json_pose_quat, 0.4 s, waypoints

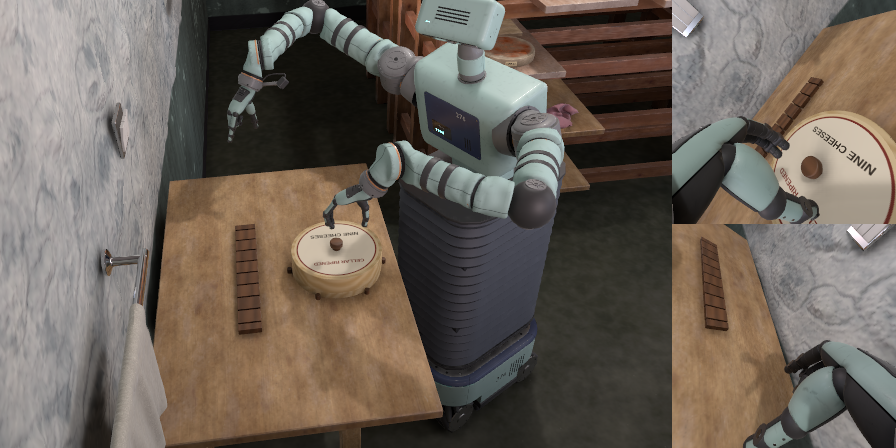R 518 -370 195, 0 0 -100, 98 17 0, 53, tips 12 -6 104, 13 84 105, 5 36 62. L 513 66 160, 1 -2 -100, -78 63 -2, 59, tips 13 -3 104, 20 -75 105, 5 -75 105. Base. Camera 1239 998 1098, -47 -63 -62, -79 61 -2
{"right": {"position": [0.518, -0.370, 0.195], "rotation": [0.000, -0.643, -0.766, 0.000], "gripper": 0.053, "thumb": [0.012, -0.006, 0.104], "index": [0.013, 0.084, 0.105], "middle": [0.005, 0.036, 0.062]}, "left": {"position": [0.513, 0.066, 0.160], "rotation": [0.001, 0.432, -0.902, 0.009], "gripper": 0.059, "thumb": [0.013, -0.003, 0.104], "index": [0.020, -0.075, 0.105], "middle": [0.005, -0.075, 0.105]}, "base": [0.000, 0.000, 0.000]}

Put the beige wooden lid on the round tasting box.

{"right": {"position": [0.517, -0.370, 0.196], "rotation": [0.000, -0.643, -0.766, 0.001], "gripper": 0.054, "index": [0.013, 0.086, 0.105], "middle": [0.005, 0.037, 0.061]}, "left": {"position": [0.489, 0.085, 0.181], "rotation": [0.004, 0.432, -0.902, 0.008], "gripper": 0.060, "index": [0.020, -0.076, 0.105], "middle": [0.006, -0.076, 0.105]}}
